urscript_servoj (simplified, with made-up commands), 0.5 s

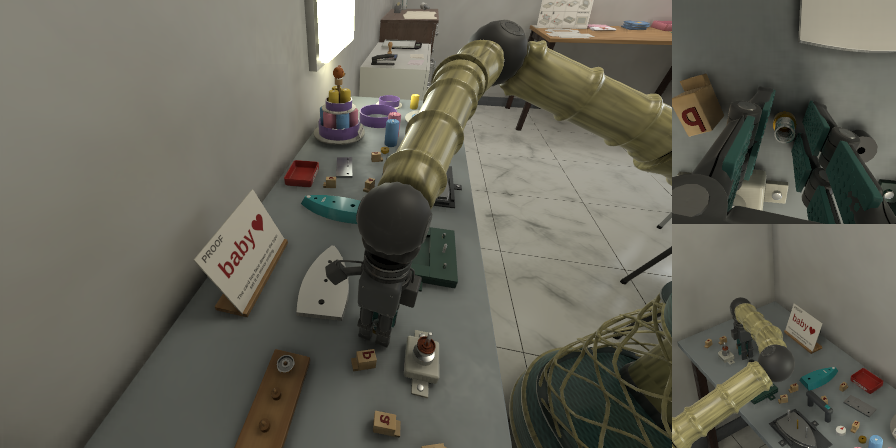R joints 116 35 62 93 -69 -78 -94, 804 -147 819, 1 0 -100, -58 -82 0, 28. Torso joints 411. Camera 921 113 1279, -14 -75 -65, -98 20 -2
servoj([2.0249, 0.6054, 1.0906, 1.6242, -1.2122, -1.3535, -1.6384])
rq_move(192)
set_torso([0.411])

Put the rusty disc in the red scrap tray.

servoj([2.0570, 0.6057, 1.1164, 1.6132, -1.1857, -1.4021, -1.6448])
rq_move(175)
set_torso([0.412])
